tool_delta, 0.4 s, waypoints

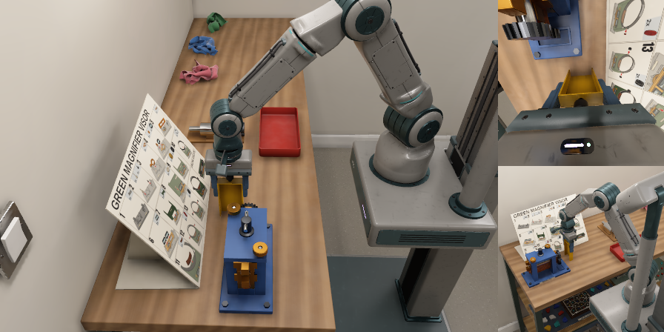R -60 740 776, 0 100 0, -100 0 3, 64. Base. Camera 1684, -1 65 76, 100 2 0

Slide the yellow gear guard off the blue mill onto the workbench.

R500500501500500502520 B500500500
